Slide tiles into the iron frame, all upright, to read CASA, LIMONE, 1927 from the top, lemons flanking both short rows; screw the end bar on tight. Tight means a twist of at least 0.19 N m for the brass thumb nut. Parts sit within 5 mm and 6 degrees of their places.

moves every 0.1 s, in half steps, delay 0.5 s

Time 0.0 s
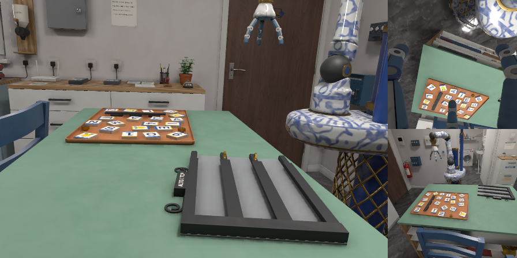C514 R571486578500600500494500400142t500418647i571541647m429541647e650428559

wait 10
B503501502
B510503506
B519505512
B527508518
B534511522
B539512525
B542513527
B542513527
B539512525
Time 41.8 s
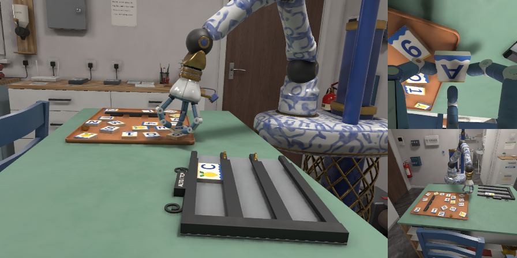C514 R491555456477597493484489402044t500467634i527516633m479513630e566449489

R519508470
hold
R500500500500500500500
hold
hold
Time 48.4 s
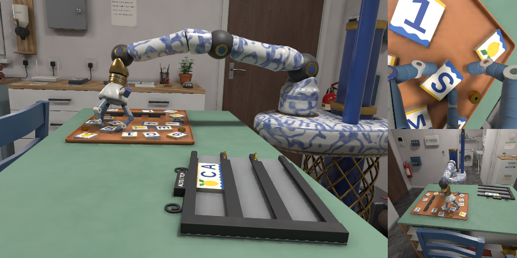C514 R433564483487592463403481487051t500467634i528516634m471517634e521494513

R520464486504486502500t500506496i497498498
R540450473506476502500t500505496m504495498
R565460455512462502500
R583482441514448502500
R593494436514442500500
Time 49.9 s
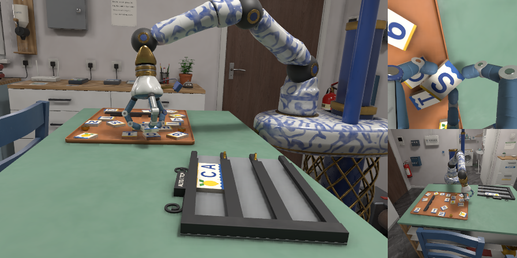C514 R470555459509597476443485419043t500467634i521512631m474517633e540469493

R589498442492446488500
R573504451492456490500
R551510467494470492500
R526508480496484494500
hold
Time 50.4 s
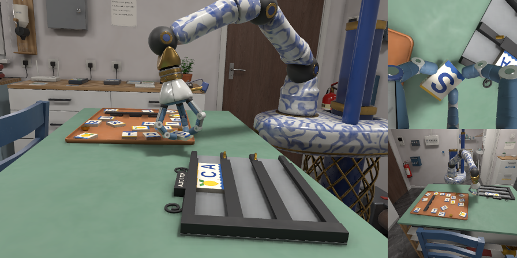C514 R496555441526596486494488401044t500467634i521512631m474517633e549467485

hold
R500498502500500500500
R500502502
R500516502504502506500
R498532502506506512500
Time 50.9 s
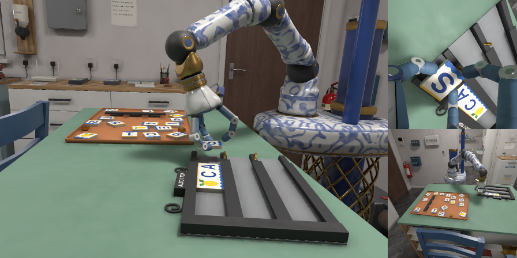C514 R516556428538592494533481408044t500467634i521512631m474517633e552469480

R500532502504504510500
R500524500502502504500
R500518500
R500512500500500502500m502496499
Rt500501500m500498500
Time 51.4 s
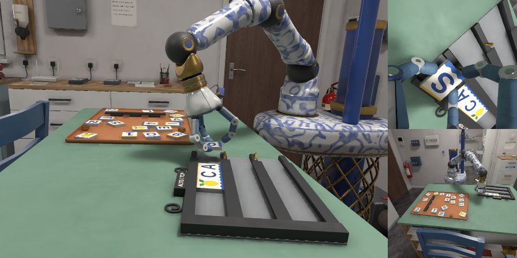C514 R516558429537593495533482407044t500467634i521512631m474517633e552470479

R498500500500500500500t500499501m499500501
R496494500496498502500t500498502i501501500m498500501
R494490502490496506500i502501500m497500502
R498488504486492510500t500498503i503502500m496501502
R502486504482488514500t500496505i508504506m494502506
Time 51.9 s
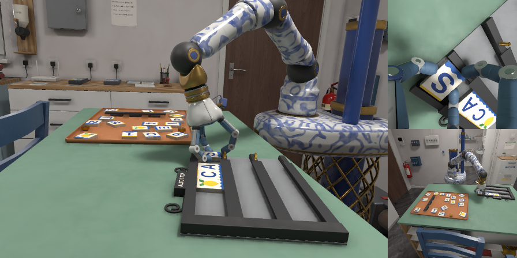C514 R516564429532595496532485406043t500467634i521512631m475517633e553470478

R504488504478486516500t500497505i510506510m494502507e522454524
R504490502480488514500t500497504m496501505
R502494484488494508500t500497502i505503505
R497496460496498504500t500500499
R493498434t500500499
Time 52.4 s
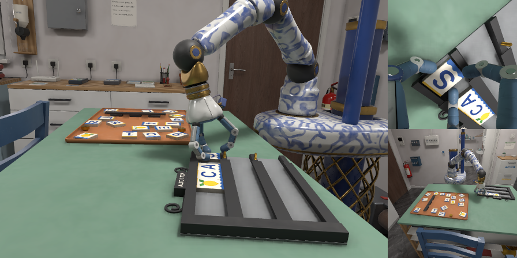C514 R515562429528596490536480409048t500464637i523513631m472518635e554466480

R495500422t500503497
R495500430t500503498
R497500444t500502498
R499500468
Rt500501500
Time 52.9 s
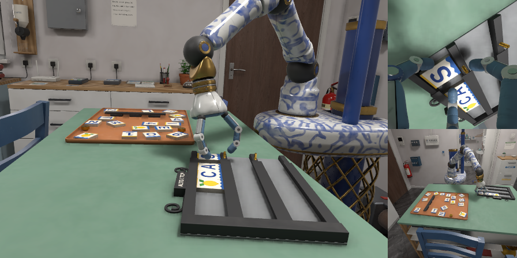C514 R515560425520596479546472416063t500459642i533519641m467520641e557460483

R500500498t500501501
hold
R500498498t500503500i499500498m501499498
R500484500t500505500i495498499m505497499
R498470504500502500500t500511497i488493496m512492496
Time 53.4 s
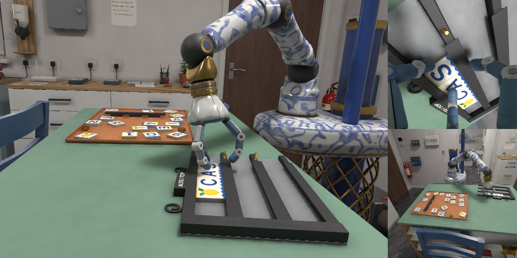C514 R514560409520596480546473416061t500461639i533519641m467520641e556471475

R494464526504512498500t500515494i482490493m518489493
R489466552510526496500
R483482582518542496500t500492501i509505501m491505501e520458520
R478498606522552496500e522458520
R476504614524556498500
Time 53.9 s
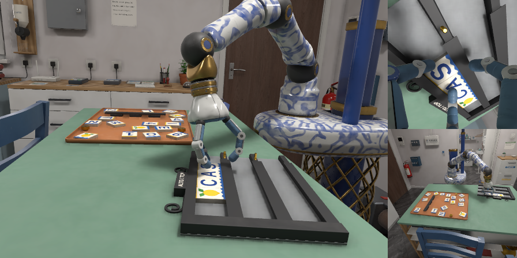C514 R514559408520596479546472416059t500462640i532519640m468519640e556470476

R474506618524560500500t500497500
R476504618524560500500
R476500618524560502500
R474500618522560504500
R474500618520560504500e510486508
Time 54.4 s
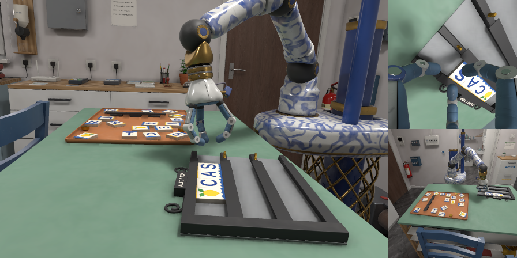C514 R510553425516597484518482403045t500467638i525515637m474515637e560460481

R476502616520560506500t500499500
R476502616520560508500
R474498616520560510500
R474496618518560512500
R476496616518560514500e498502500
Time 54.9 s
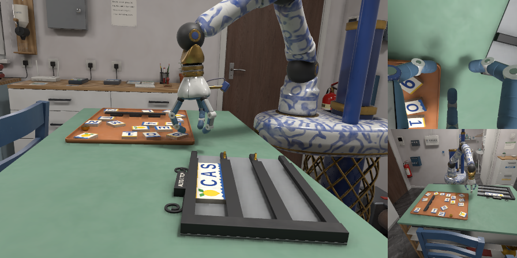C514 R503553458509600497461501408057t500464638i532518638m468518638e563452487

R476496616516560514500e494508496
R476496616516560516500
R476498618516560518500
R474500616514560520500
R474504612512556520500
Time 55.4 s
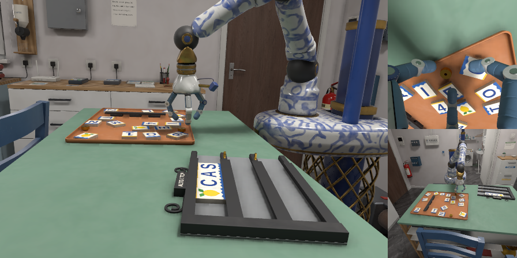C514 R495553490503600509417507445058t500464638i532518638m468518638e564449490

R480516592510546518500e470528493
R487528566508534514500
R491520534506516508500
R498508512
hold
